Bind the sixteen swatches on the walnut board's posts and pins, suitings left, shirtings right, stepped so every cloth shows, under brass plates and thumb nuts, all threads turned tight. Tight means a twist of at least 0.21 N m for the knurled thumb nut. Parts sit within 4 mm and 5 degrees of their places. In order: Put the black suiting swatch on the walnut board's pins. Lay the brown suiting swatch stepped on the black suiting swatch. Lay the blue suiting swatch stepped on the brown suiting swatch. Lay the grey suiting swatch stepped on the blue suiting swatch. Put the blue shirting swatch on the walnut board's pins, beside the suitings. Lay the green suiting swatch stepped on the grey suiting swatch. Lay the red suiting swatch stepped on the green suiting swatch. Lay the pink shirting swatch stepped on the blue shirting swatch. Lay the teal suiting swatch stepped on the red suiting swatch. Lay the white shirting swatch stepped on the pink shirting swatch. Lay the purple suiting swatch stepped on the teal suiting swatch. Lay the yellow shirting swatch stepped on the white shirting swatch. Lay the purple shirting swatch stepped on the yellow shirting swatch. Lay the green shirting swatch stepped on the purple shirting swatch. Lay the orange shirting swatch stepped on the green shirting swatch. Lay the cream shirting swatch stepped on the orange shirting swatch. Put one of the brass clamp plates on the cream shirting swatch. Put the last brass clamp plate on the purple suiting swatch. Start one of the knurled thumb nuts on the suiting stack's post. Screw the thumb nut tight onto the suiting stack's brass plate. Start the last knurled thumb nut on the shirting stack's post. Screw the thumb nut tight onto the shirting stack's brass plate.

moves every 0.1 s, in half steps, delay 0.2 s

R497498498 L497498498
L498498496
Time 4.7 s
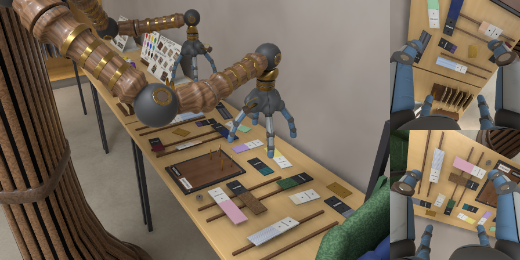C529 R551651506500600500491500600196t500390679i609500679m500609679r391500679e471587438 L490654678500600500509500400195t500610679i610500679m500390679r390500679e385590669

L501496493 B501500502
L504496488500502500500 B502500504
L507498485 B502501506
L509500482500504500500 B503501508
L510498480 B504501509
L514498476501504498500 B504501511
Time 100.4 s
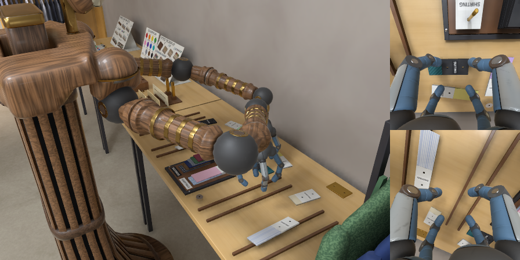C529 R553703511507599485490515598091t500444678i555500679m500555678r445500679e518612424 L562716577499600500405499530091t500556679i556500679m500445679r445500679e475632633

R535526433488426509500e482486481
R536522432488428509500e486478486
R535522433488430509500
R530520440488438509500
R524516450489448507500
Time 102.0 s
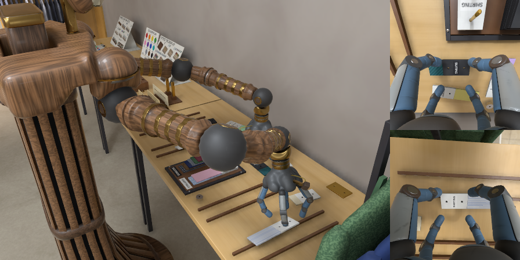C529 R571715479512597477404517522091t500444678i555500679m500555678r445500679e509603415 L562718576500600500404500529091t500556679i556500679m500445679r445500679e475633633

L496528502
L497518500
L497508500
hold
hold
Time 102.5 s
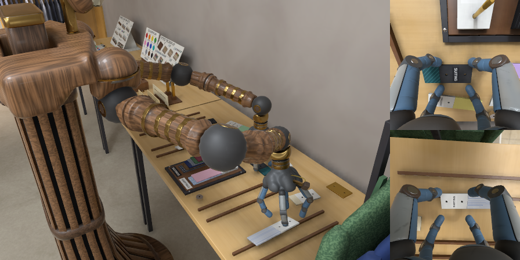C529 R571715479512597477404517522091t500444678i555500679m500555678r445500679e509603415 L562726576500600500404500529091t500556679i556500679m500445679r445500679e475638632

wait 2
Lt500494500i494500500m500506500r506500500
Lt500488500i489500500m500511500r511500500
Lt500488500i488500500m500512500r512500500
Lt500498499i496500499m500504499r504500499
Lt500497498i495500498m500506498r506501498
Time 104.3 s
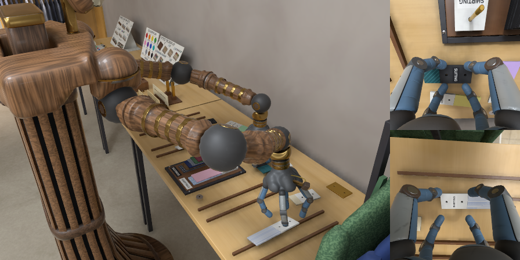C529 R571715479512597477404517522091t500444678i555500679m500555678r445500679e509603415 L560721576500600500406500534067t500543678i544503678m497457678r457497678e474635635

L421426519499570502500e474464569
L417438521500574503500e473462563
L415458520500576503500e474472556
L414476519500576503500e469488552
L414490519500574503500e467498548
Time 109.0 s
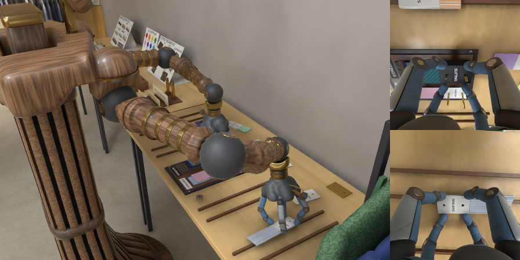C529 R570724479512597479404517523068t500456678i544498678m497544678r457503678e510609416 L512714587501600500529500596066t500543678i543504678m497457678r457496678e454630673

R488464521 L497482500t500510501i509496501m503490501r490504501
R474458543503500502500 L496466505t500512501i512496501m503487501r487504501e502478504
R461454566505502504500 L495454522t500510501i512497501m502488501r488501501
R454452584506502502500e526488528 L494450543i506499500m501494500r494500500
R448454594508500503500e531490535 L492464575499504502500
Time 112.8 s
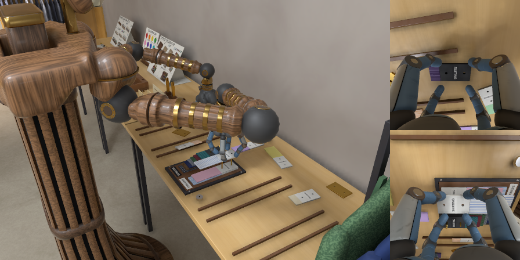C529 R524706565501600500404501528068t500456678i544497678m497544678r457503678e539616464 L507725683500600500541500591092t500556679i556500679m500444679r444500679e407629704

R497506500
hold
hold
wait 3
R498502496505500504500 Lt500494500i495500500m500505500r506500500
R499506494509502505500 Lt500489500i489500500m500511500r511500500
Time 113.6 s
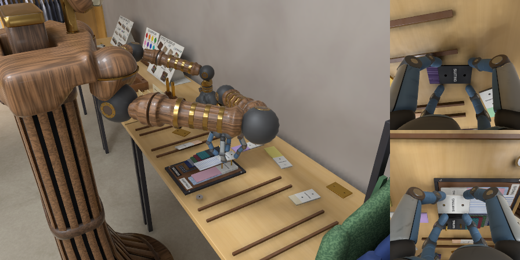C529 R524708565501600500404501528068t500456678i544497678m497544678r457503678e539617464 L507727683500600500542500591092t500556679i556500679m500444679r444500679e407630704

R501512496508502503500 Lt500488500i489500500m500512500r512500500
R498516499 Lt500498500i498500500m500502500r503500500
R498520499 Lt500494498i493500498m500507498r508500498
R497522500497500498500e505506519 L497502500t500492498i490500497m500510497r511500497
R499524502e507502521 Lt500491498i488500497m500512497r512501497
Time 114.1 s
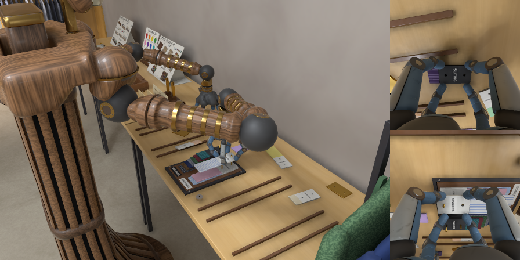C529 R524710565498600504404497529068t500456678i544497678m497544678r457503678e538621460 L507726683501600500542500591074t500546679i547500679m500453679r454500679e407630704

R499524502497500498500e505508519
R498524499497500498500e504512518
R498520499497498498500e504510518
R497514500497498498500e503510515
R497510500
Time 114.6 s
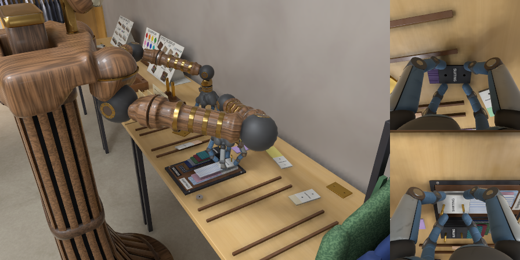C529 R524717565499600502404499529068t500456678i544497678m497544678r457503678e539622464 L507726683501600500542500591068t500543678i545502678m497456678r456498679e407630704

R498506499
hold
hold
Rt500502499i494503498m503494498r506497498 L497490498
R498494499t500497501i501503500m503501500r499497500 L498478493
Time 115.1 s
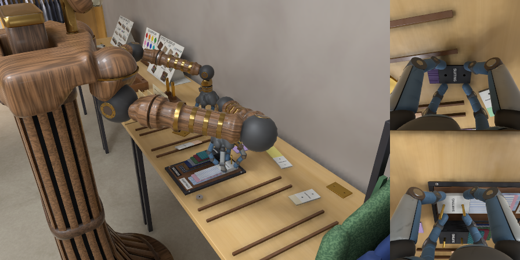C529 R524720565501600500404501528068t500456678i544497678m497544678r457503678e539624465 L507726683501600500542500591068t500543678i544502678m497456678r456498679e407630704

R500482500500502500500t500490501i509503501m503509501r490497501 L500464477500498500500
R504472501500506500500t500488501i512503501m503512501r487497501 L502456456
R523476503500520500500i511502501m502511501 L503452428500498500500e528476494
R547484509500536500500i506501500m500506500 L505452407499496502500e536476490
R567492512500550500500 L506452395499496502500e545482485
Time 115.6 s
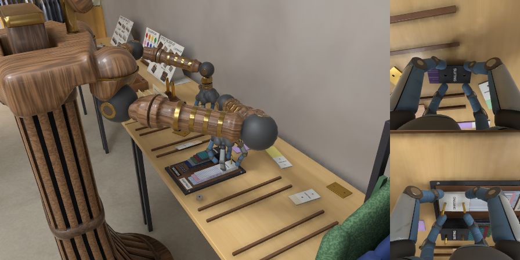C529 R525717565501600500405501530083t500448679i550499679m500550679r450501679e539622465 L507720678501600500541500591067t500543678i544503678m497456678r456497679e407627705

R579498516500560500500 L507452391500496500500e550482481
R585500518500566500500 L507458388500496500500e558490475
R586498520500568500500 L506466385499496502500e561492471
R589498519501570498500 L506476383499494502500e564498467
R589500519500570497500 L506482380e571504459
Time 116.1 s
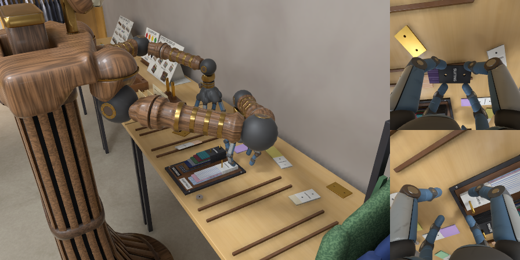C529 R544715569500600499431500572092t500444679i556500679m500556679r444500679e540624467 L509707649501600501538499593067t500543678i544503678m497457678r456497679e419621701

R589502519500568497500 L506490380499496502500e572508455
R586502520500568497500 L504498381499494502500e574508449
R586502520501566498500 L504500381e572512445
R582502519501564496500 L505500387498496499500e566516442
R572500516501556496500 L504502398498496499500e558514446
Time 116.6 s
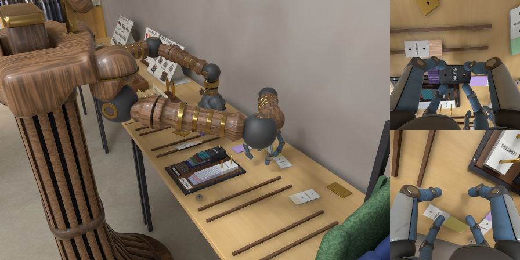C529 R569716575499600499492501600092t500444679i556500679m500556679r444500679e541628476 L511703616500600501533499595067t500543678i544503678m497457678r456497679e438621689

R560500514501548496500 L501504414498496499500e550512450
R544500512500536497500 L501502437e537512460
R529498508500524497500 L502498456e525508471
R513500506500512497500 L497498478e514508483
L497498495e502504497
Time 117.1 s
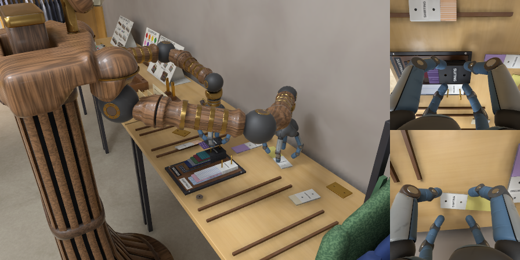C529 R589716579499600500541501591092t500444679i556500679m500556679r444500679e542629486 L513704590500600501529499596067t500543678i544503678m497457678r456497679e453623675

L497498500
hold
R497496500
hold
hold
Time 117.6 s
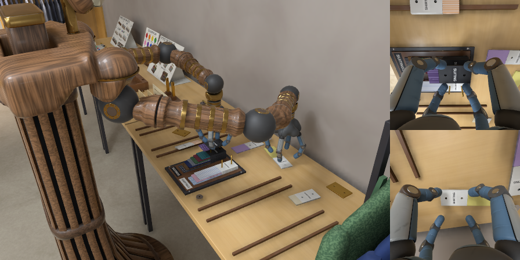C529 R591716579500600500546500589092t500444679i556500679m500556679r444500679e542630488 L513704587500600500529500596067t500543678i544503678m497457678r456497679e455623673

hold
hold
R496496502 L496498502
hold
R496498502 L496500502
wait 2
R497512500 L499500502500498500500
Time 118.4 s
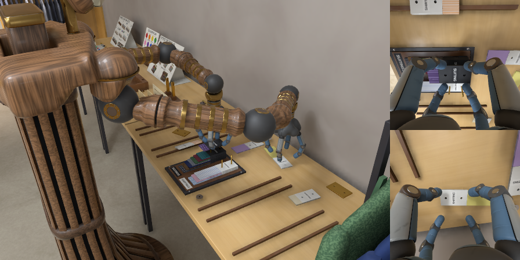C529 R591716579500600500546500589092t500444679i556500679m500556679r444500679e542630488 L512704587500600500530500596067t500543678i544503678m497457678r456497679e454624673

R498526499 L500504503
R498534499 L500508503501500498500
R497532500501502498500e499516514 L499508502
R494526501 L496508499
R496518499 L496508499
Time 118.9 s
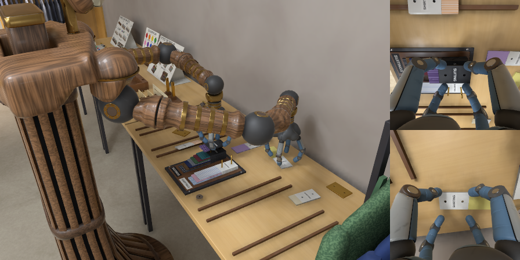C529 R591723579500600499546501589092t500444679i556500679m500556679r444500679e542633489 L513706588501600501529499596067t500543678i544503678m497457678r456497679e454624673

R497510500 L497506500
L499504502
hold
L497500500
hold
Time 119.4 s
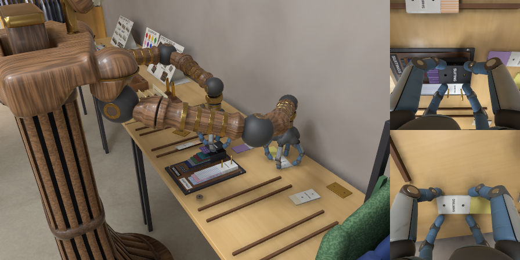C529 R591726579500600500547500588092t500444679i556500679m500556679r444500679e541635489 L513708588501600501529499596067t500543678i544503678m497457678r456497679e454625673

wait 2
Rt500505500i495500500m500495500r505500500 L498502499506500502500
Rt500511500i489500500m500489500r511500500 L498506496515500504500
Rt500511500i489500500m500488500r512500500 L498512496
Rt500501500i498500500m500498500r502500500 L498514499
Rt500501499i497500499m500497499r505499498 L495514503497500498500
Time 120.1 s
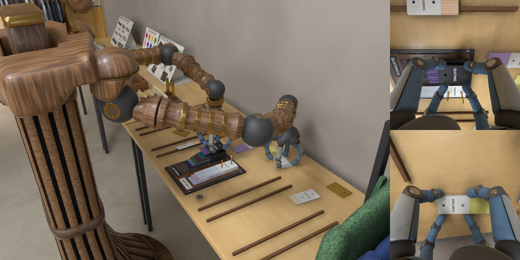C529 R591726579500600500547500588079t500451679i550500679m500550679r450500679e541635489 L513709587499600507529494595067t500543678i544503678m497457678r456497679e457625670

Rt500503498i495500498m501496498r506499497 L495510503495500496500
Rt500506499i493501498m501493498r508499498 L496508502492500497500
Rt500505499 L496506502494500498500
Rt500504499i493501498m501494498r507499498 L496502502497500498500
Rt500504499i492501498m501493498r508499498
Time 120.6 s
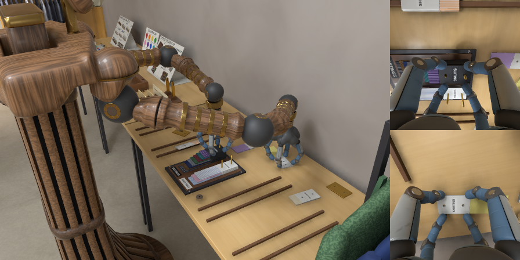C529 R591726579500600500547500588072t500454678i547499678m499546678r453501678e542635489 L513713587501600503529497596067t500543679i544503678m497457678r456497679e456628671

Rt500504499m501492498r509499498
Ri492501498
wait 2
Lt500496498i494497498m503506498r507503497
L499496502t500505500i503497500m503497500r498503499
L501486508t500513500i512497501m503487501r488503500e500486503
L502472520t500516501i516497501m503484501r484503501
L504458534m502485501r484502501
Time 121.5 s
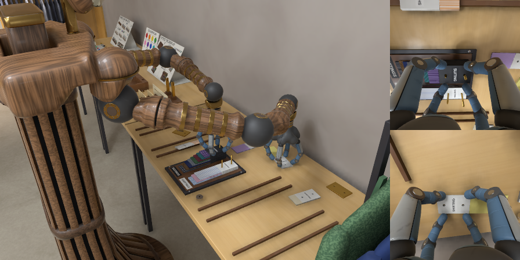C529 R591726579500600500547500588069t500456678i546498678m498545678r455502678e542635489 L513712587501600502529498596067t500543678i544503678m497457678r456497678e455628672

R496498499 L508454547m501492500r492500500
R496490499 L517462572499500502500t500502500m500497500r498500500
R496478499500498500500 L523476594e465482538
R481462498500486500500 L527488605499502502500e459492539
R461452492500472500500 L527494605497502500500e464496533
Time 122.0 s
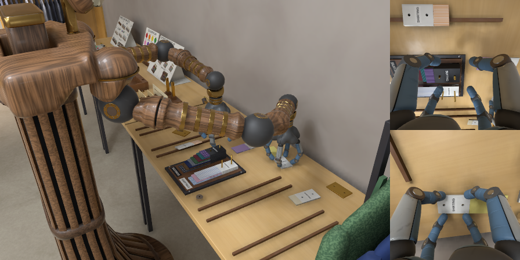C529 R591726579500600500547500588068t500456678i545497678m498544678r456502678e542634489 L516703599501600502529498596100t500559679i559500679m500440679r439500679e450622678

R439444487500456500500 L522500591
R421442484499442502500e500468462 L516502576
R411440481499434502500e498464460 L513502558500500500500
R406446480499430502500e497468462 L509504540
R404460480500428503500e496478466 L504502521
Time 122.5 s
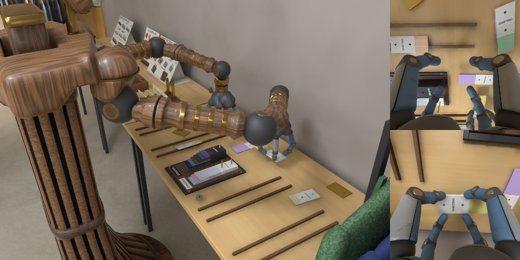C529 R578713577501600500515500599068t500456678i545497678m498544678r456502678e542627479 L523702625500600500530500595100t500560679i560500679m500440679r440500679e440620688

R404470480499428504500e497478475 L499498507
R404482480498428503500
R405490481499428502500
R404498483499428502500e497494485
R407500483499430502500e497494490
